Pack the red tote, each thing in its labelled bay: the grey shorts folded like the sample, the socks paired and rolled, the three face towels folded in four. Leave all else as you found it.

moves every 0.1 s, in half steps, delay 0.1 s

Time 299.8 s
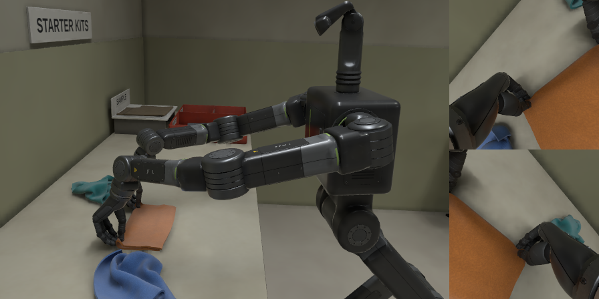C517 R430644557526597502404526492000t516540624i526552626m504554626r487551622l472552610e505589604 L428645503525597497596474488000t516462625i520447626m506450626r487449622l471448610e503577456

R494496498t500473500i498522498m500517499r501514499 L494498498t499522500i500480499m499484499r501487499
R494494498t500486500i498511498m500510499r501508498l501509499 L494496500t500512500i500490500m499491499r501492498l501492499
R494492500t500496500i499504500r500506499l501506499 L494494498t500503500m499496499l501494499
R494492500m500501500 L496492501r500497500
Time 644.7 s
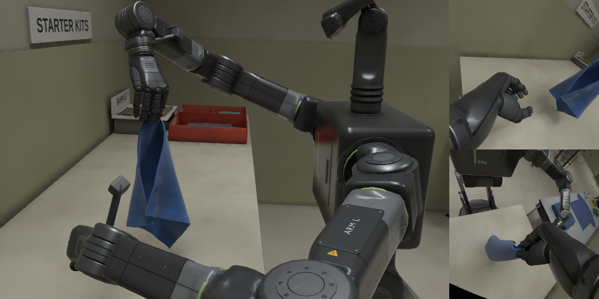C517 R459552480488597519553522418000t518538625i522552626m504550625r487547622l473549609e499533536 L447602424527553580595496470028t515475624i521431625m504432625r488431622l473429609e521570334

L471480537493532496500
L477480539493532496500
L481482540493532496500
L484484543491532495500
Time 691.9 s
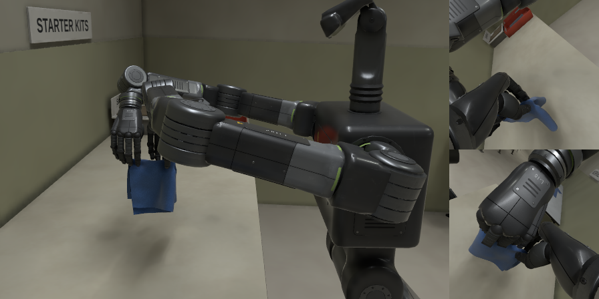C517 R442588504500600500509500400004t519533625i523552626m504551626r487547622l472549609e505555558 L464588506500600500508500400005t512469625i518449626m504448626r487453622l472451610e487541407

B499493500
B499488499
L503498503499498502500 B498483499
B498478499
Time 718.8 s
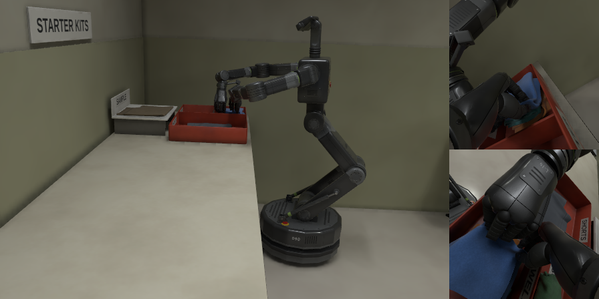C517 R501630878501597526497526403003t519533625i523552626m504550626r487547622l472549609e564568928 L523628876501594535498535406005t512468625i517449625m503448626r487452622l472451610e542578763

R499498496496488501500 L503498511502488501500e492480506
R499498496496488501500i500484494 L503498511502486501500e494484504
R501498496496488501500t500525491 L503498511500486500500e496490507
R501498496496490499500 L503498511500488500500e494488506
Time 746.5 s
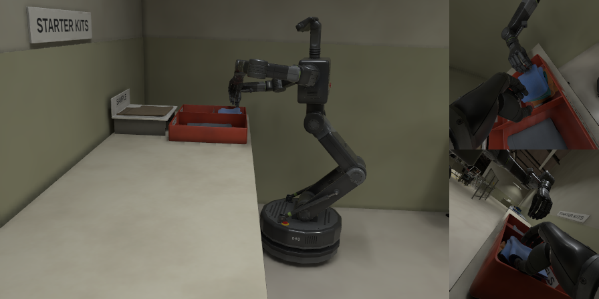C517 R524624905497578437495437423040t515519624i521574625m504574625r487575622l473577609e598596967 L520602861486599499507500400024t515473624i521434625m504434625r487433621l473431609e542549761

R501510485
R499512483
R501510484
R502508482
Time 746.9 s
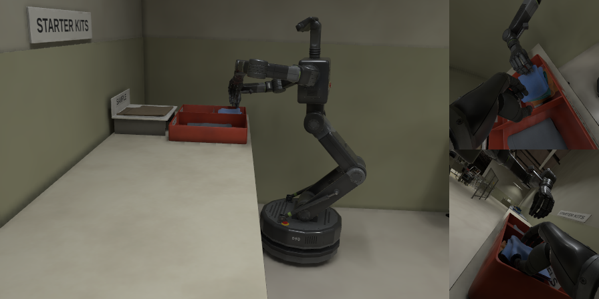C517 R523626903496578437495437423041t515519624i521574625m504574625r487575622l473577609e597597966 L520602861486599499507500400024t515473624i521434625m504434625r487433621l473431609e542549761

R504506482
R501506484e494500498
hold
hold
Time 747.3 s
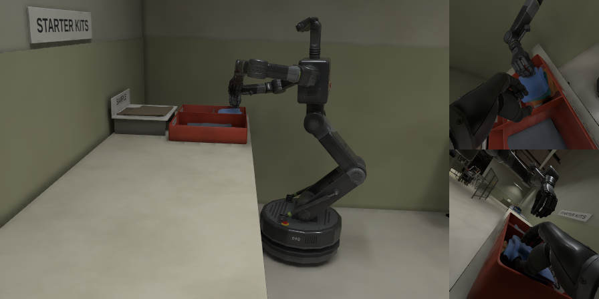C517 R524628899497578437495437422041t515519624i521574625m504574625r487575622l473577609e597598965 L520602861486599499507500400024t515473624i521434625m504434625r487433621l473431609e542549761

hold
hold
R505494497
R508492496
R509488497
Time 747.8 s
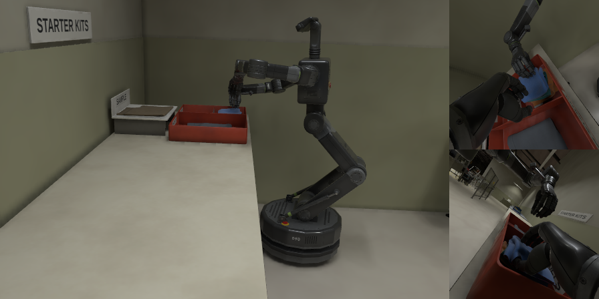C517 R524627899497578437495437423041t515519624i521574625m504574625r487575622l473577609e597597965 L520602861486599499507500400024t515473624i521434625m504434625r487433621l473431609e542550761

R514488496
R516488497
R518490495
R516492495
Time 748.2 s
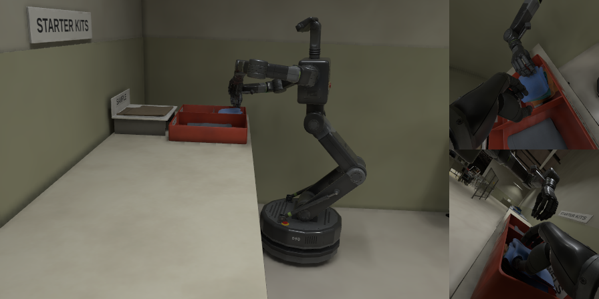C517 R526626898496578437495437422041t515519624i521574625m504574625r487575622l473577609e598597967 L520602861486599499507500400024t515473624i521434625m504434625r487433621l473431609e542550761

R515492494
hold
R504496499
hold
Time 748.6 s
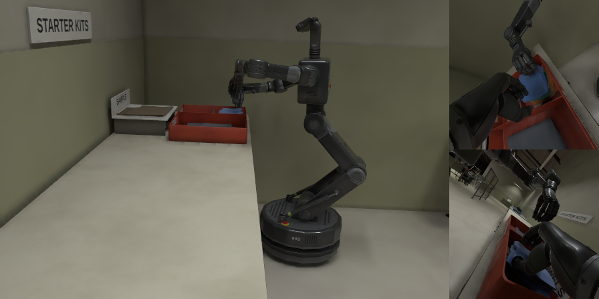C517 R528625897496578437495437422041t515519624i521574625m504574625r487575622l473577609e600597968 L520602861486599499507500400024t515473624i521434625m504434625r487433621l473431609e542550761

hold
R505498497
R509498497
R511498497
R511500497
R509502499
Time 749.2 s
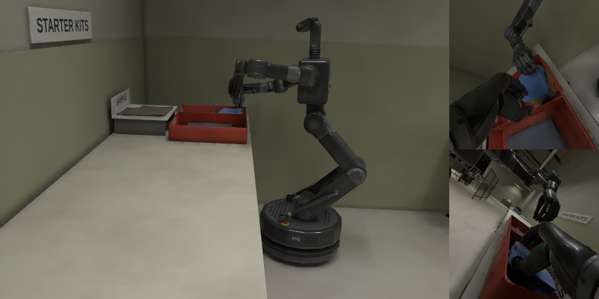C517 R529625897496578437495437422041t515519624i521574625m504574625r487575622l473577609e601597969 L520602861486599499507500400024t515473624i521434625m504434625r487433621l473431609e542550761

R504504499
R499502502
R497500503
hold
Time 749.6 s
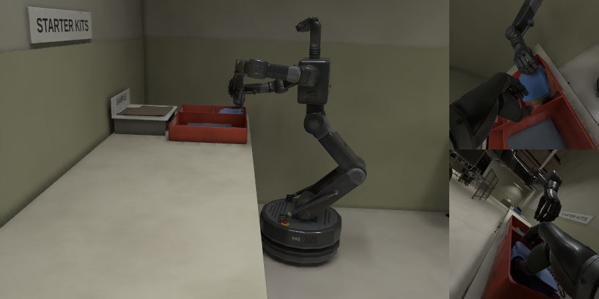C517 R530626897496578437495437423041t515519624i521574625m504574625r487575622l473577609e602598969 L520602861486599499507500400024t515473624i521434625m504434625r487433621l473431609e542550761

hold
hold
R500496506
R500492513
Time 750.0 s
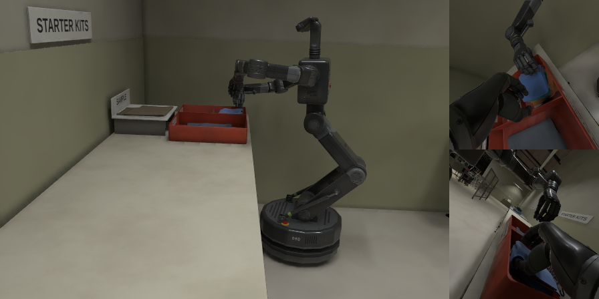C517 R529626897496578437495437423041t515519624i521574625m504574625r487575622l473577609e602598969 L520602861486599499507500400024t515473624i521434625m504434625r487433621l473431609e542550761

R500486519
R501484521
R503482524
R504480527
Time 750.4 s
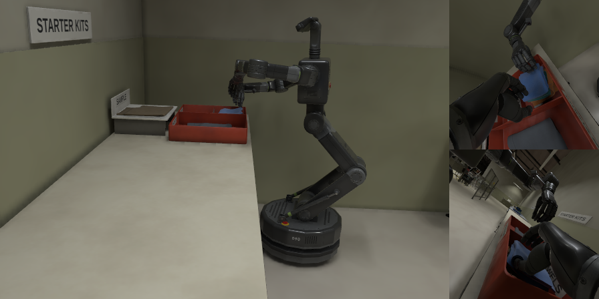C517 R529624901496578437495437423041t515519624i521574625m504574625r487575622l473577609e602597970 L520602861486599499507500400024t515473624i521434625m504434625r487433621l473431609e542550761

R502474526
R499468523e501478511
R498460514502502501500
R495452503506504500500
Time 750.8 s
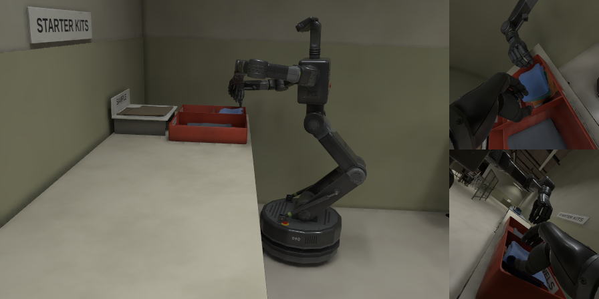C517 R529619906496578437495437423041t515519624i521574625m504574625r487575622l473577609e603594971 L520602861486599499507500400024t515473624i521434625m504434625r487433621l473431609e542550761

R488446492511510497500
R482442486519514494500
R474442483523518493500
R470444482526520492500
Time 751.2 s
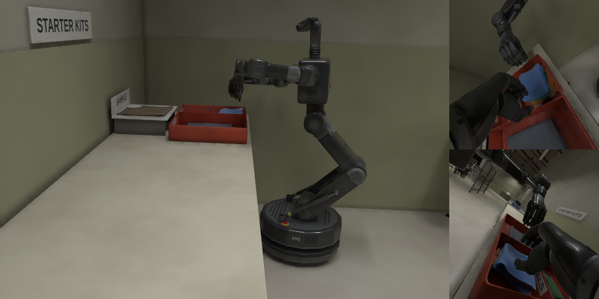C517 R526609905494583445488444418041t515519624i521574625m504574625r487575622l473577609e602588974 L520602861486599499507500400024t515473624i521434625m504434625r487433621l473431609e542550761

R464448480528524490500e472434501
R465452478530526491500
R463456477530526493500
R465466478530524493500
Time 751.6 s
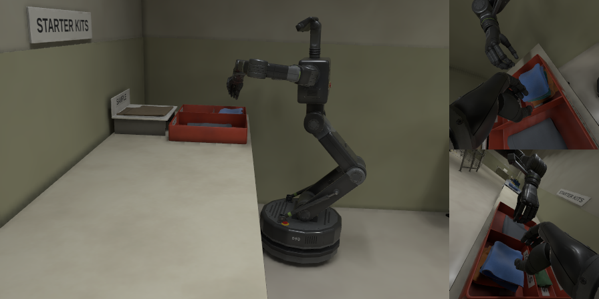C517 R519600902493592462472462412041t515519624i521574625m504574625r487575622l473577609e597576974 L520602861486599499507500400024t515473624i521434625m504434625r487433621l473431609e542549761

R466472481528524492500
R468476481528524492500
R471480484523522493500
R475486486521518494500
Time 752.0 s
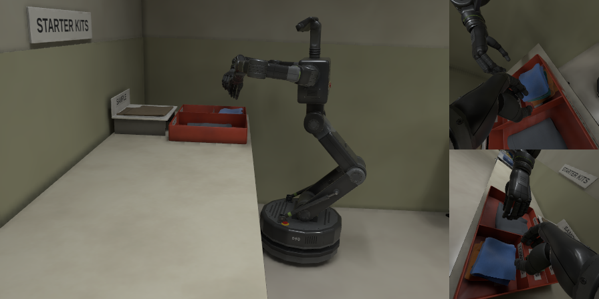C517 R513596899493597479458478412041t515519624i521574625m504574625r487575622l473577609e590565971 L520602861486599499507500400024t515473624i521434625m504434625r487433621l473431609e542549761

R481490487516514495500
R486494491514510496500
hold
hold
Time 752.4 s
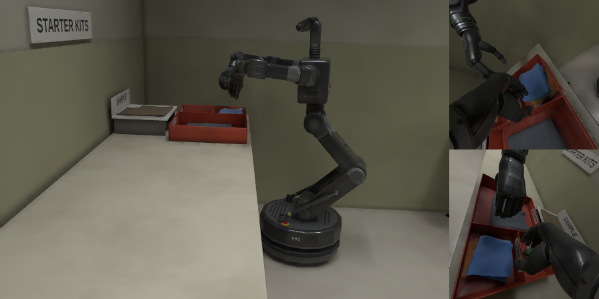C517 R508595897496600492448491415041t515519624i521574625m504574625r487575622l473577609e585559966 L520602861486599499507500400024t515473624i521434625m504434625r487433621l473431609e542549761

R502498501
hold
hold
R506492500500504500500t500494500i500506500m500506500r500506500l500506500 L502490494500496500500t500506500i500494500m500494500r500494500l500494500
R510486501500508500500t500489500i500511500m500511500r500511500l500511500 L502482488501492498500t500512500i500488500m500488500r500489500l500488500
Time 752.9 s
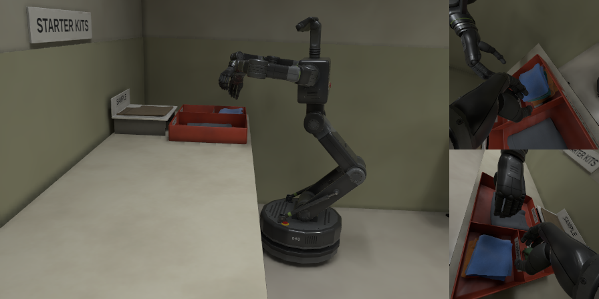C517 R508595897496600492448491415041t515519624i521575625m504575625r487575622l473577609e584558966 L520602861486599499507500400024t515473624i521433625m504434625r487433621l473431609e542549761

R515476505503512499500t500484500i500516500m500516500r500515500l500514499e511476510 L502468480501486498500t500516500i500484500m500485500r500485500l500485500
R519470506503514499500t500486500i500514500m500514500r500514500l500512498e513468511 L503460472501480496500t500518500i500483500m500483500r500483500l500484500
R523462507503518499500 L504450463501474496500t500517500i500484500m500483500r500484500l500485498
R524460510503522499500l500503499 L503446457502470494500r500488500
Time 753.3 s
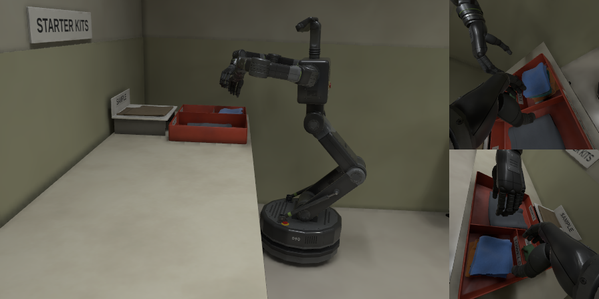C517 R511590898496600494442493419075t515502624i521592626m504592625r487592622l473594608e586555967 L520597856488599499517501401063t515492625i521414625m504414625r487414622l472411609e544548758

R528458511503526499500 L505446453502466494500t500506500r500494500
R527458513503528497500t500499500 L503450451500464494500
R530462512503528497500 L504456449500464494500
R527466513503528497500 L504460449501464496500
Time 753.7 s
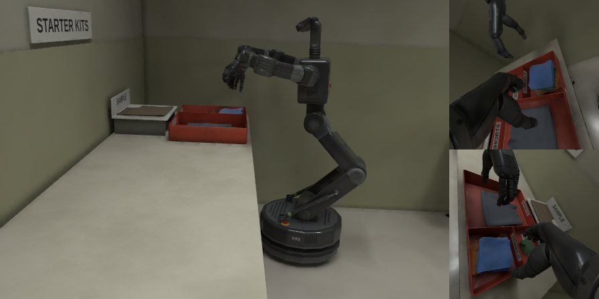C517 R515583900496600496429495430080t515499624i521594626m504594625r487594622l473596607e591548970 L521587847492600497539501408080t515501624i521406625m504406625r487405622l473405607e550545751

R529470514503526497500 L505466447501464496500
R527472513501526498500 L507468447501464496500e535492465
R529474514501526498500 L509472446501464496500e536492467
R529478516501528498500 L508472448503464497500
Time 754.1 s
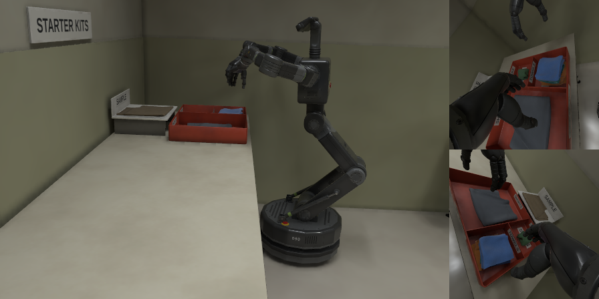C517 R520578903497600498417497444080t515499624i521594626m504594625r487594622l473596607e595543973 L522581837496600498559501419080t515501625i521406625m504406625r487405622l473405607e556543744

R528478518501528498500 L509474446503464499500
R527480515501528498500 L509476446503464499500
R525482514501526498500e520476504 L511480447501464498500
R525486514503524497500e518476504 L510484451501466496500
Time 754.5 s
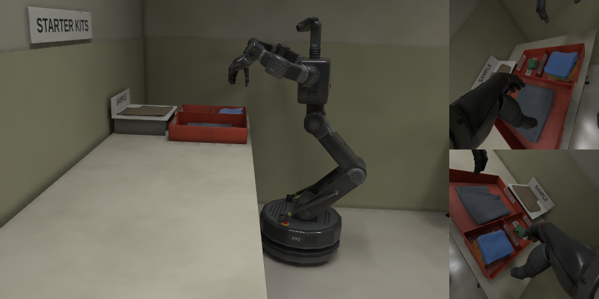C517 R525574906498600499408498460080t515499624i521594626m504594625r487594622l473596607e600539975 L523576827497600499577502436080t515501625i521406625m504406625r487405622l473405607e563544738

R520488515503522497500e516480503 L510488455501470496500
R517490512501518498500e512486502 L510492463501476498500
R514496509500514500500 L507496473501482498500
R510496508500510500500 L504496480501486498500
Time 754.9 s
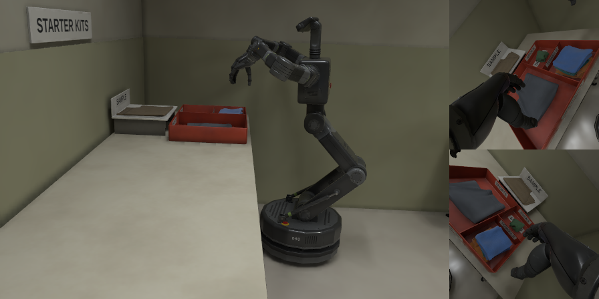C517 R529572908500600500404500473080t515499624i521594626m504594625r487594622l473596607e603536975 L525575819499600500587501452080t515501625i521406625m504406625r487405622l473405607e568545734

R506498506
hold
L502498501
hold
